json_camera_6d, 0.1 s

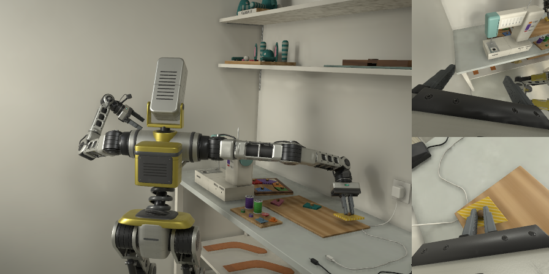R 582 304 1743, 0 88 -47, -100 -2 -4, 14. L -344 -71 2266, 79 55 27, 4 40 -92, 110. Base. Camera 646, 3 -98 -17
{"right": {"position": [0.582, 0.304, 1.743], "rotation": [0.044, -0.467, -0.883, -0.999, -0.017, -0.041], "gripper": 0.014}, "left": {"position": [-0.344, -0.071, 2.266], "rotation": [0.614, -0.734, -0.290, 0.039, 0.395, -0.918], "gripper": 0.110}, "base": [0.000, 0.000, 0.000]}

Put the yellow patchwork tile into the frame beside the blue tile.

{"right": {"position": [0.581, 0.303, 1.745], "rotation": [0.058, -0.467, -0.882, -0.998, -0.014, -0.058], "gripper": 0.000}, "left": {"position": [-0.344, -0.071, 2.266], "rotation": [0.614, -0.734, -0.290, 0.039, 0.395, -0.918], "gripper": 0.110}, "base": [0.000, 0.000, 0.000]}
